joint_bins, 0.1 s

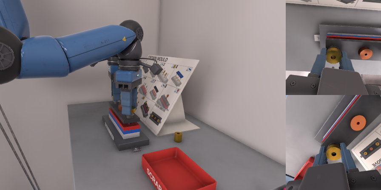R joints -26 9 98 0 -106 -113, 445 -39 973, 0 0 -100, 66 75 0, 33. L joints -15 5 103 0 -108 8, 444 116 974, -1 0 -100, -13 -99 0, 33. Torso joints 831. Base. Camera 269 -539 1159, 39 88 -26, 92 -40 3

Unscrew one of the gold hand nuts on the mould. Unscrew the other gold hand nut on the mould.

128 128 128 128 128 82 68 128 128 129 128 128 173 68 128 128 128 128
